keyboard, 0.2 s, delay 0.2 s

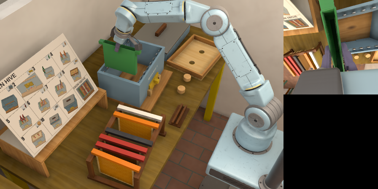R -103 809 1060, -27 96 12, 41 0 91, 24. Camera 1125, 0 72 70, 100 0 0

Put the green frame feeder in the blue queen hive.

> d2 f15 s2 e1 x4
